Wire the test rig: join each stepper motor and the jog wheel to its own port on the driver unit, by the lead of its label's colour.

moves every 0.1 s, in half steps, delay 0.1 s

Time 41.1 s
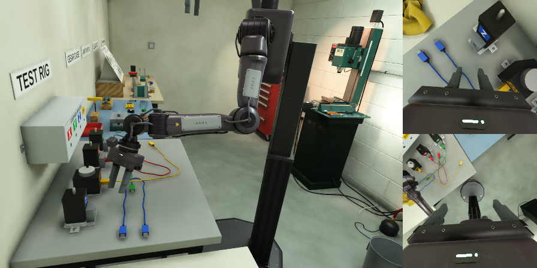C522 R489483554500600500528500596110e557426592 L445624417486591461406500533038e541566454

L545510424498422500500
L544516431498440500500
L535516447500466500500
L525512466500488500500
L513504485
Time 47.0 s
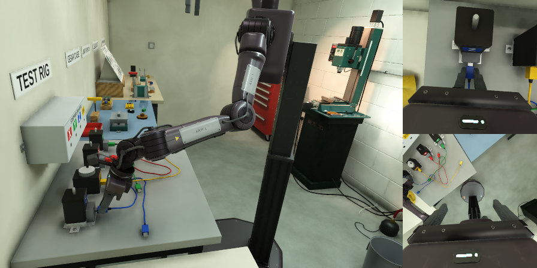C522 R490483554500600500528500596110e558426592 L435633407460591491477500597018e535560445

L474494494
L476494493
hold
L491494498
L500496500500500502500
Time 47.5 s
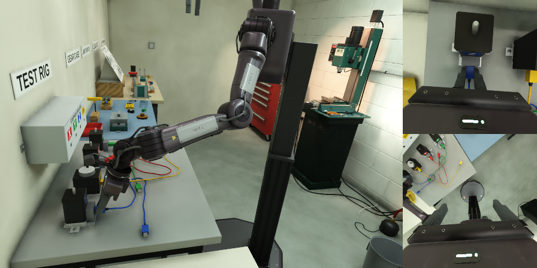C522 R489483554500600500528500596110e557426591 L434633407460591491477500597018e533560445

L504496501
L507496503
hold
hold
hold
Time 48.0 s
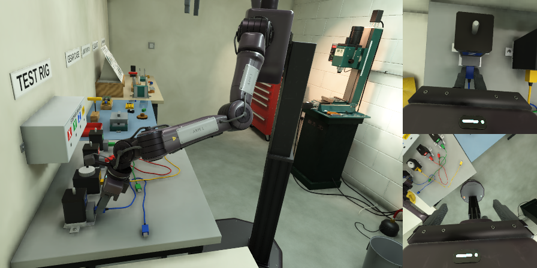C522 R489483554500600500528500596110e558426592 L434633407459591491477500597018e535560445

hold
L505496503500500500520
hold
hold
hold
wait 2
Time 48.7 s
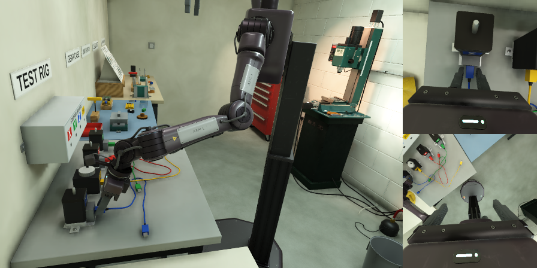C522 R489483554500600500528500596110e558426592 L435632407459591491477500597038e535561445

hold
hold
L516478509498498500500
L532458524498496502500
L534460562
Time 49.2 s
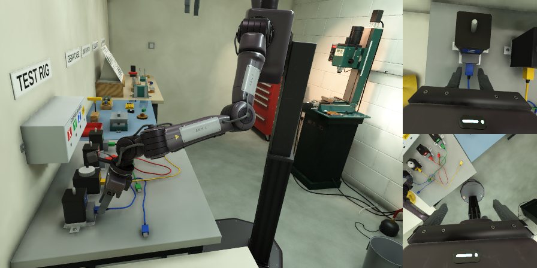C522 R489483554500600500528500596110e558426592 L438628409459591489475500597038e540562446

L526472599
L516486619
L508496627e531514530
L506498628
L508498627
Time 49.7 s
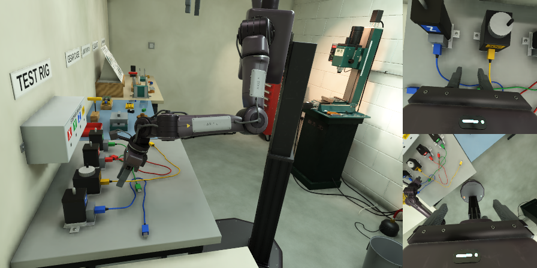C522 R489483554500600500528500596110e557426592 L442625441459590489475500597038e551567456

L510498627
L510496627
L510496627
L508496627
L508496627500502500500
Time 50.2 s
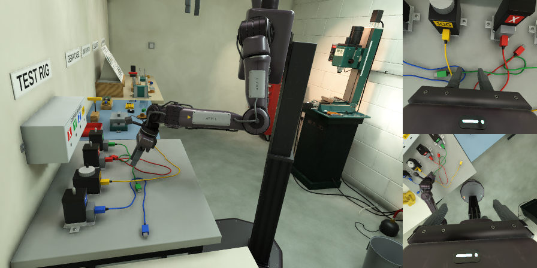C522 R489483554500600500528500596110e558426592 L444624480459590489475500597038e553567456

L507498625500510500500
L509500623500534500500e464502502
L510502621500560500500e474506514
L512506618500578500500e479508525
L511508614502584500500e475510534
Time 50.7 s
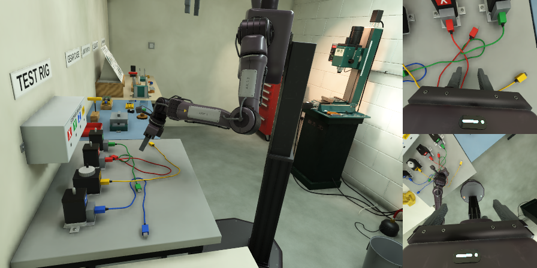C522 R489483554500600500528500596110e558426592 L447625513459591509523501597038e545568457

L512510610502584500500
L512512608500580500500
L512514602500566500500
L512512592502550500500
L510510572502530500500
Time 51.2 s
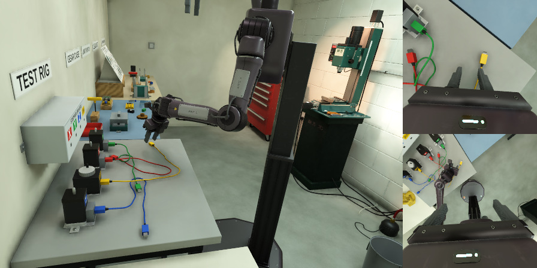C522 R489483554500600500528500596110e557426592 L449629538471591531573501568038e533569467

L508506547
L507502523
L504498507
hold
hold
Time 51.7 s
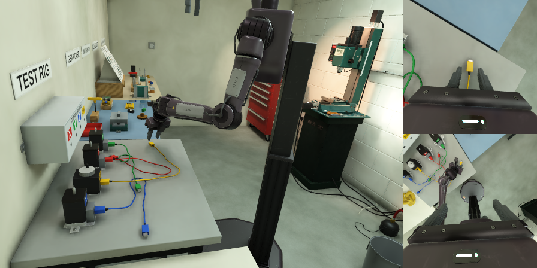C522 R489483554500600500528500596110e558426592 L450630545472590532576500565038e531569470

hold
hold
L496520509
L492540518498502498500
L493544516
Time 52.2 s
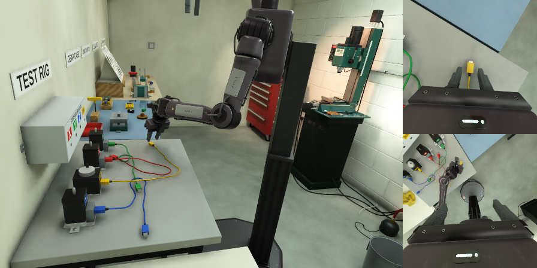C522 R489483554500600500528500596110e558426592 L449636547473591532577500564038e529569472

L496536509
L501520504
hold
hold
L502498500500500502462
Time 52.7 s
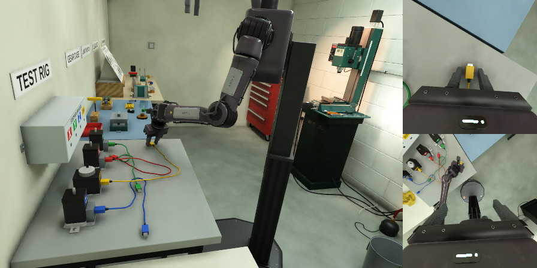C522 R489483554500600500528500596110e558426592 L448640547473591532577500564038e527569473

hold
hold
hold
hold
hold
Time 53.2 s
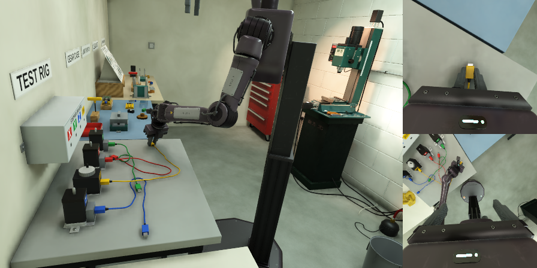C522 R489483554500600500528500596110e558426592 L448640547473591532577501564018e527569472

hold
hold
L502474502
L499446496
L487426478
L472414459
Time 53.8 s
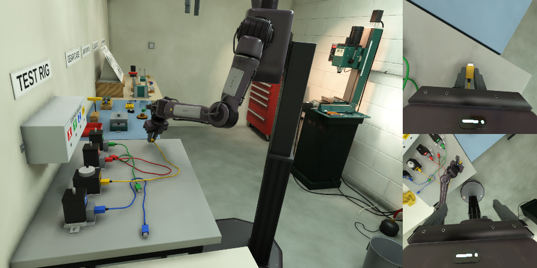C522 R489483554500600500528500596110e558426592 L446627544472591532577501564018e528569472

L460418439
L449430425500498498500
L442436417500484498500
L442438417500468500500
L444438416500444500500
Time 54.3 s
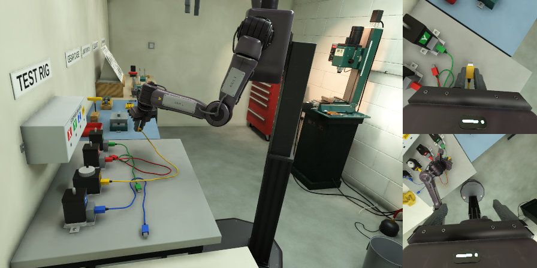C522 R489483554500600500528500596110e558426592 L432610525469591529568500573018e523568475

L444438416500424500500
L445438418498416500500
L445438418498416502500
L441442421498418502500
L439452428500428500500
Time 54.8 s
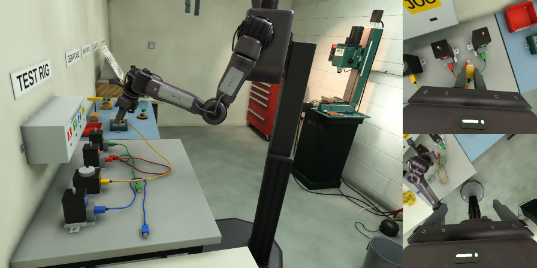C522 R489483554500600500528500596110e558426592 L416594502458591499499500600018e517566476

L440472444500452500500
L443488464498476502500
L452498478
L467500489500498502500
L485500497
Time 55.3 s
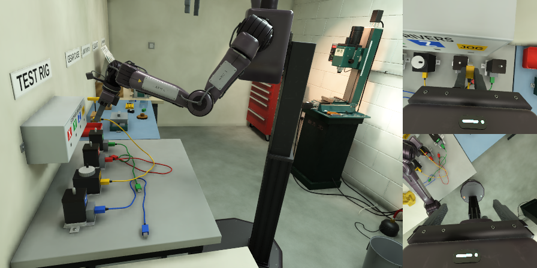C522 R489483554500600500528500596110e558426592 L400592492459591489475500597018e505558473

hold
hold
hold
hold
hold
hold
